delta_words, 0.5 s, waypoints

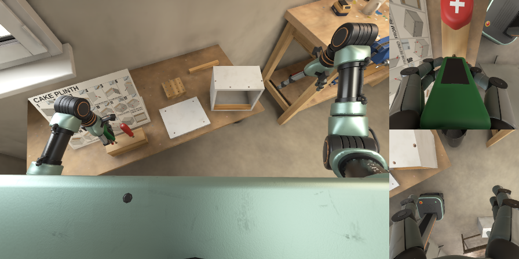R 431 526 441, 0 99 12, 100 0 1, 126, tips 0 -79 143, 12 78 144, -12 78 145. L -383 668 279, 0 100 0, 39 0 -92, 35, tips 0 26 145, 12 -26 146, -12 -26 146. Base. Camera 820, 0 91 42, 100 0 0

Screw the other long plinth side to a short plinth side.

R right 1 near 1 tipaway 0t500500500i500499501m500499500 L left 1 up 103 away 7 tipaway 0 close 14t500459476i500535485m500535485 B500500500
